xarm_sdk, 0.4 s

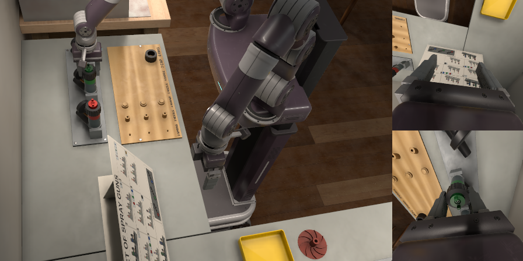R 546 -183 158, 0 0 -100, 100 -4 0, 50. L 283 365 358, 0 0 -100, 0 100 0, 94. Base. Camera 563 840 1315, -25 -51 -82, -96 22 15
right.set_servo_cartesian([546.0, -183.1, 157.6, 180.0, -0.1, 87.5])
right.set_gripper_position(450)
left.set_servo_cartesian([282.6, 364.7, 357.8, 179.7, -0.1, 180.0])
left.set_gripper_position(850)
base.move(0.0, 0.0, 0.0)

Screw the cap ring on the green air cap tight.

right.set_servo_cartesian([547.1, -182.7, 157.8, 180.0, 0.0, 36.0])
right.set_gripper_position(405)
left.set_servo_cartesian([282.9, 364.8, 357.7, 179.8, -0.1, 180.0])
base.move(-0.2, -0.2, 0.0)
